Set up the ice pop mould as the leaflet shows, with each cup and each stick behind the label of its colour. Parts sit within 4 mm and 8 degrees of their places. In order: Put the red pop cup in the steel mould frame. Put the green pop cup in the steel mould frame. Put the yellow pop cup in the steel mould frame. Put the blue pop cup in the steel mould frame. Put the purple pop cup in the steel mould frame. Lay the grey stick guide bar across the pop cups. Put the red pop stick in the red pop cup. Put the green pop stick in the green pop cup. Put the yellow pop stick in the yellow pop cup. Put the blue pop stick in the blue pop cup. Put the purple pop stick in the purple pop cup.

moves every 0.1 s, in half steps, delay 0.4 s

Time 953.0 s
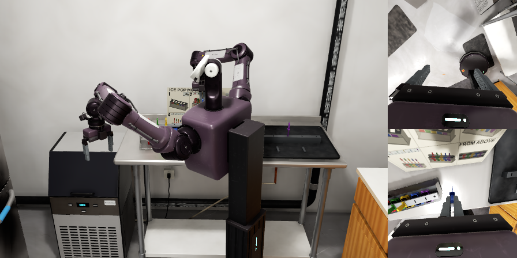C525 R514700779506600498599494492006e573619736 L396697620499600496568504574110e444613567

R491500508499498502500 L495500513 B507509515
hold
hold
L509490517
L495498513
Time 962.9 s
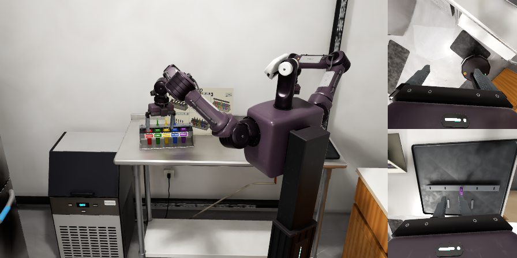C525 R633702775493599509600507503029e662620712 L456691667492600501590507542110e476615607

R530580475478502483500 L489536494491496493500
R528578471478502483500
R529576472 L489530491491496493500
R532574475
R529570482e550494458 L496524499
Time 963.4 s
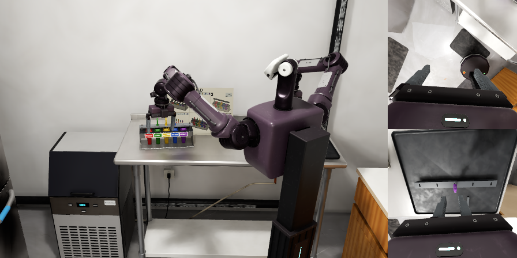C525 R639711772498600502600502501029e661623714 L459691667492600500590507544110e475615607

R530582481481504485500
R537600476481506485500
R541614471480508484500
R545622469478510483500
R543616468480508484500
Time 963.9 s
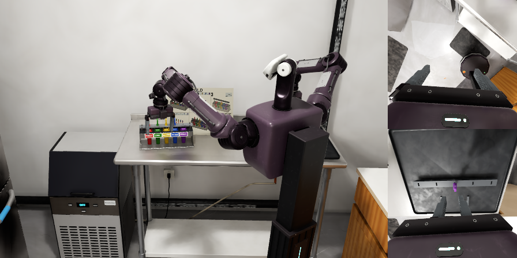C525 R639712770499600501600501501029e660623715 L458692666494600499590506544110e475615608

R540606468480506484500
R536592467480504484500
hold
R533576470
hold
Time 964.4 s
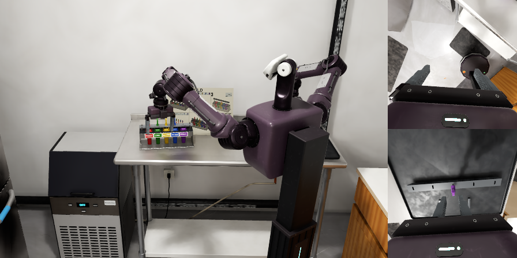C525 R641722770499600500600501496029e662627717 L458692666494600498590506544110e475615608

hold
hold
R532574469
R530574468
hold
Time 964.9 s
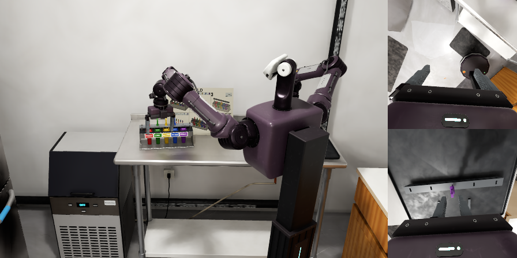C525 R641725770500600500600500495029e662628718 L458692666494600498590506544110e475615608

hold
R532590472
R532604472481500485500
R533608470
R533606470
R533602467481500485500
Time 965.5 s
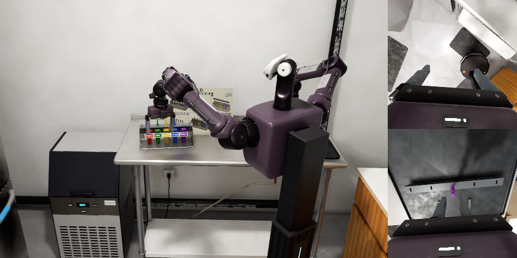C525 R641725770500600500600500495029e663628718 L458692666494600498590506544110e475615608

R531596466
R533588465
hold
hold
R534572466481500485471
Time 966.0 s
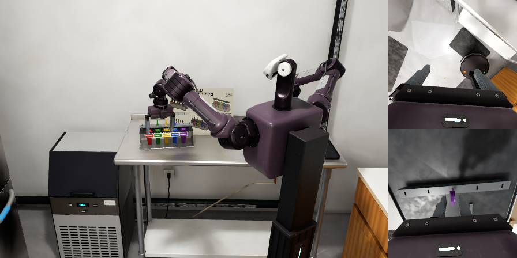C525 R641734770500600500600500496029e662632720 L458692666494600498590507544110e475615608

hold
hold
hold
hold
hold
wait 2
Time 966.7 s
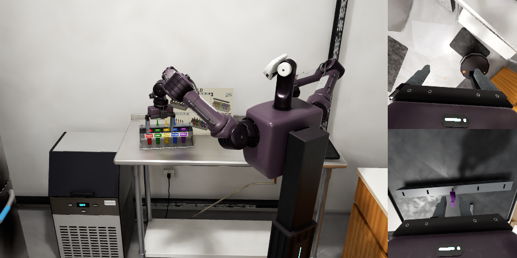C525 R641735770500600500600500496029e662633721 L458692666494600498590506544110e475615608

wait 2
R535552469
R535532469480502487500
R535518469
R533512470480506484500
R534500473480516484500
R532486479482526484500
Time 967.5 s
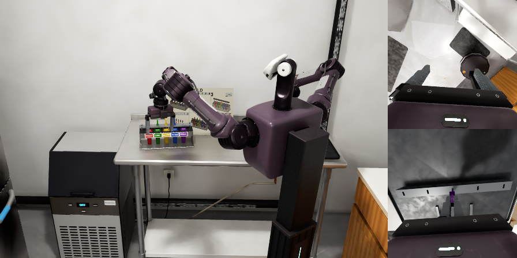C525 R641733770500600500600500496006e662632721 L458692666494600498590506544110e475615608

R526476483482532484500
R521472486481534485500
R510482497483534486500
R498500509484530488500e519466454
R496524515484522488500e519474459
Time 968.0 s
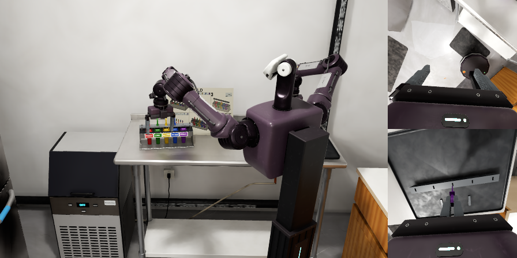C525 R641715770499600500599501486006e662624715 L458692666494600498590506544110e475615608

R499546514486516489500
R508556509
R517556501486504489500
hold
hold
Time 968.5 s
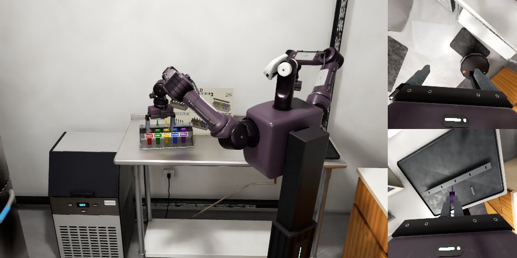C525 R637697773499600500592501461006e654617713 L458692666493600499590507544110e475615608

R515554497
hold
R514554498
R515552497
hold
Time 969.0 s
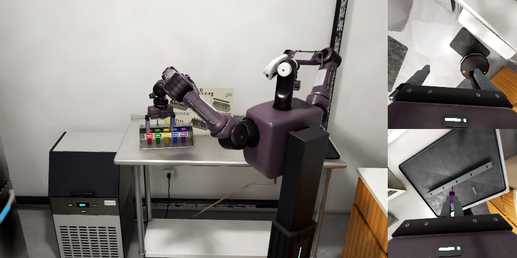C525 R637697774499600500591501458006e652617714 L458692666494600498590506544110e475615608

hold
R517554498
hold
B502502503
B506509512
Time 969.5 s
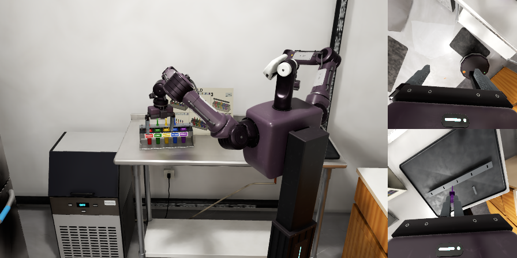C525 R636696774499600500591501459006e652617714 L458692666494600498590506544110e475615608

B513519524
B520529537
R504552498 L474534495 B526537548
R510558497 B530544556
R522560494487504485500 L487526495 B535550563
R537550491 L520512490 B538553567
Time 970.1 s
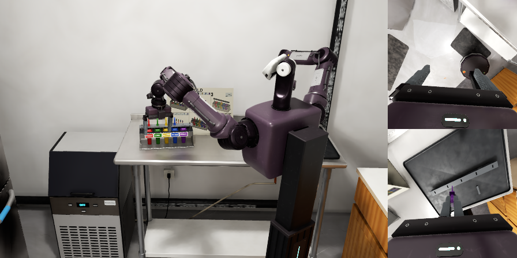C525 R627697777498600500593502462006e644617717 L454691662493600498588507547110e471615604

R555516497494502501500 L554470499501500506500 B538553569
R559466508505500516500 L576430506506502515500 B535551567
R554450512507500523500 L581436510503502515500 B529548561
R539470512 L560466514501502508500 B524544553
R510492510499500507500 L520492520 B520539544
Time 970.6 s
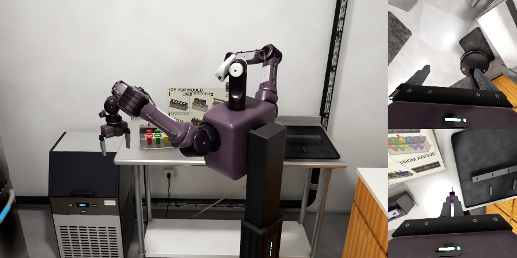C525 R554704780510599495598489482006e595619728 L405702630501600494575503566110e448615577

L482510519 B518531538
B514520528
L487502513 B509509516
R501502511
L518484516
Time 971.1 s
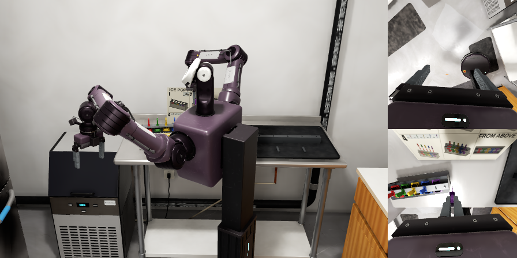C525 R499697770499600499600501505006e553619725 L390691591493600496560507580110e437612542

hold
L492498507
hold
L485504503
L497500508
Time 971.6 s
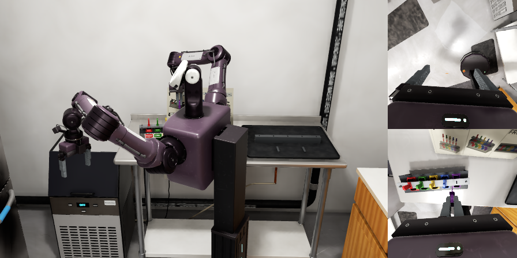C525 R481697767500600500599500511006e539619724 L382693582495600495556507583110e434612536

hold
hold
R513502510500500500500 L509498507500500500500
R516506515
R517512521499502502500
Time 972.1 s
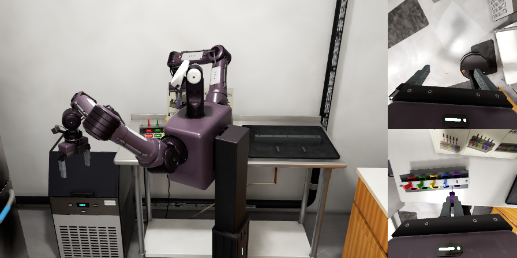C525 R479697766501600500599499511006e538618724 L381694581496600495554506584110e434612536

R512518520
R505520516499502502500
R500514510
hold
R493502502
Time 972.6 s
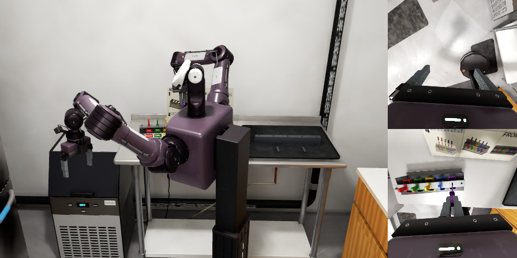C525 R485698768501600501600499510006e541619724 L383694581496600495555506583110e434612536

hold
hold
hold
hold
hold
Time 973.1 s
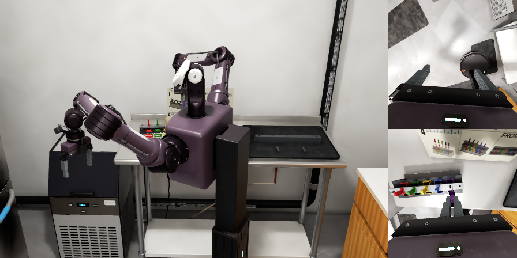C525 R486700770501600501600499509006e542620725 L383694582496600495555506583110e434612536

R495502506
R497500508
hold
hold
hold
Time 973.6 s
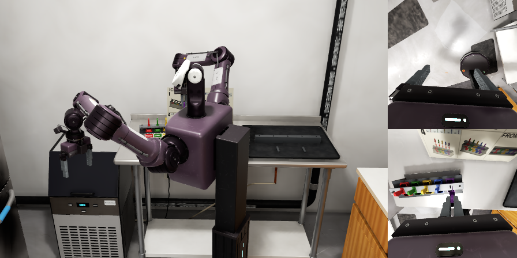C525 R486701770501600501600499509006e542620725 L383694582496600495555506583110e434612536

R490504503
R489504501
R487504500
R487504500
R487504500
R487504500
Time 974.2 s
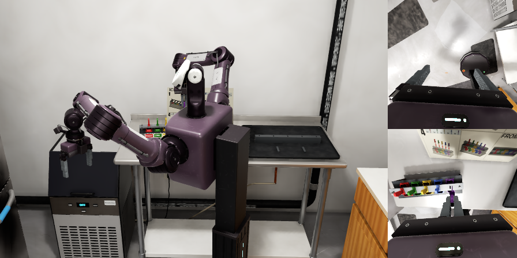C525 R486700770501600501600499509006e541620725 L383694582496600495555506583110e434612536

R490506503
R492510504
R494512505
R494510505
R494510505
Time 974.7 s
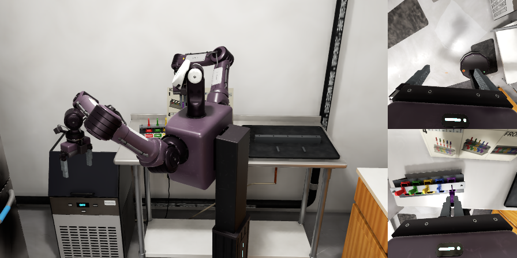C525 R485701769501600501600499509006e541621725 L383694582496600495555506583110e434612536

R492510504
R493510502
R505502506500500500500 L503500505500500500500
hold
R498502506
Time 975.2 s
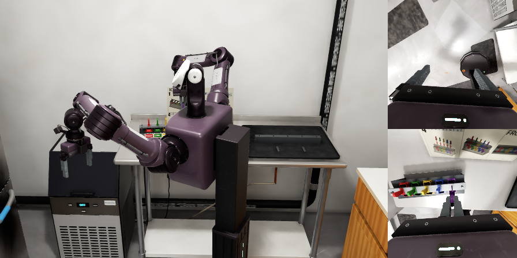C525 R484703769501600501600499509006e541621726 L383694582496600495555506583110e434612536

L500496510
hold
hold
R493494502
R492488504
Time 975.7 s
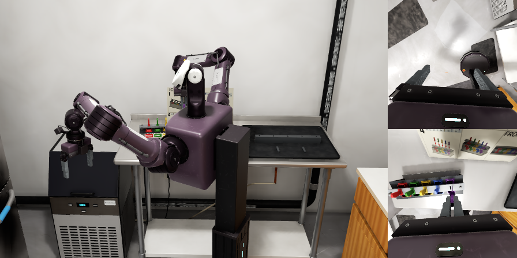C525 R486704770501600502600499509006e542622726 L383694581496600495555506583110e434613536

R488488503
R486490502
R488496503
hold
hold
